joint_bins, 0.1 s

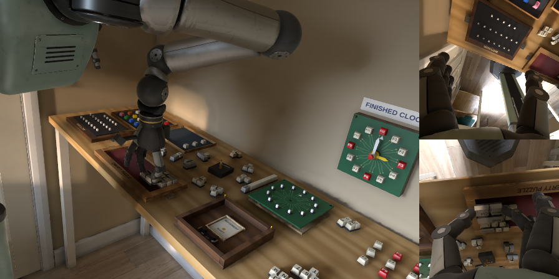R joints 84 35 -118 137 -70 -28 118, 287 -150 878, 2 2 -100, 33 94 3, 43, tips 0 -32 145, 23 78 145, 0 28 146, -23 78 145. L joints -37 137 27 117 -55 24 -120, 476 321 1082, 0 0 -100, 0 -100 0, 126, tips 0 76 145, 23 -74 147, 0 -74 147, -23 -74 147. Torso joints 810. Base. Camera -318 -627 1317, 82 41 -39, 49 -86 12

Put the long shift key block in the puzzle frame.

126 128 127 126 129 125 127 57 128 128 128 128 128 128 128 128 128 128 128 128 128 128 128 128 128 128 128 255 128 128 128 128 128 128 128 128 128 128 128 128 128 128 128 128
